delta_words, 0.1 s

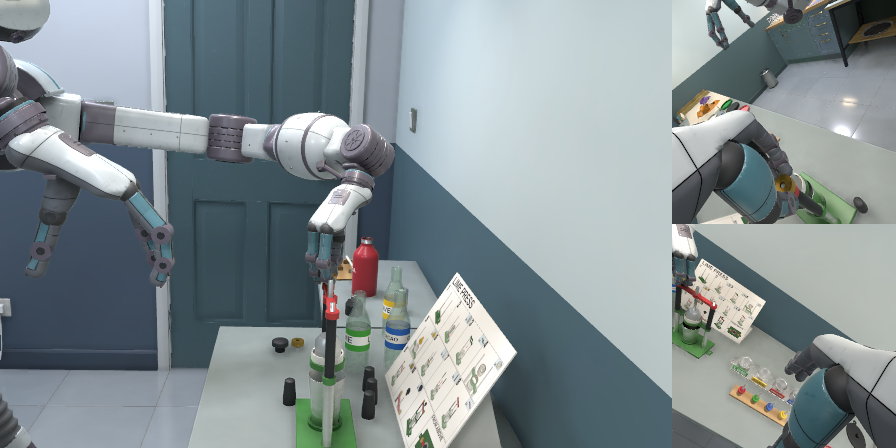R -270 258 761, 0 100 0, 100 0 6, 119, tips 21 -14 152, 30 130 154, 6 130 155. L 1 409 1224, 0 100 -1, 43 1 90, 21, tips 22 -36 153, 30 -77 154, 6 -78 155. Base. Camera 702, 1 25 97, 100 -4 0

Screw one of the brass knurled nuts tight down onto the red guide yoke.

R left 1 L left 2 near 1 ccw 12 open 1t500500500i500499500m500499500 B500500500
